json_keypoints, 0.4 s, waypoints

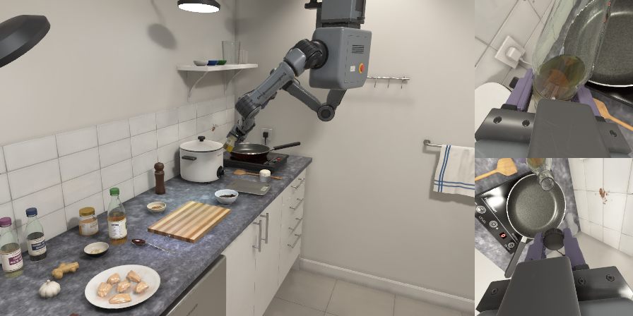R 502 -47 406, 52 2 -85, 85 10 52, 32. L 585 98 211, 76 -38 -53, -65 -53 -55, 60. Base. Camera -827 1715 708, 62 -73 -28, -76 -65 1
{"right": {"points": [438.9, -49.5, 508.4, 479.9, -50.0, 392.8, 523.6, -44.9, 419.7]}, "left": {"points": [494.4, 143.7, 274.6, 559.3, 77.0, 189.0, 611.3, 119.2, 233.0]}, "base": [0.0, 0.0, 0.000]}

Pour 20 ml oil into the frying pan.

{"right": {"points": [439.3, -49.7, 508.7, 493.7, -48.5, 401.2, 510.6, -46.5, 411.7]}, "left": {"points": [570.1, 84.9, 281.3, 636.1, 31.1, 189.6, 682.6, 51.4, 238.2]}, "base": [-0.1, 0.1, 0.000]}
